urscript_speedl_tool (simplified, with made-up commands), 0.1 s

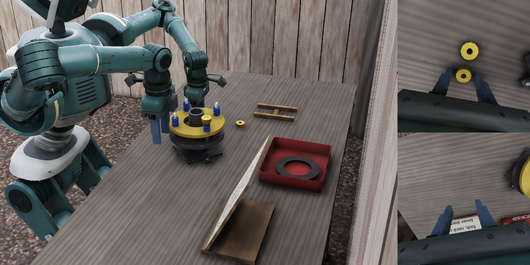R -115 686 1153, 0 100 0, 33 0 94, 46. L -25 880 1593, 0 100 0, -34 0 -94, 46. Base. Camera 898, -1 51 86, 100 3 0

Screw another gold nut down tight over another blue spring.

right: speedl(in_tool([0.000, 0.000, 0.000, 0.00, 0.00, 0.00]), a=5)
right: rq_move(148)
left: speedl(in_tool([0.000, -0.001, 0.006, 0.00, 0.00, 0.00]), a=5)
left: rq_move(149)
set_base([0.000, 0.000, 0.00])
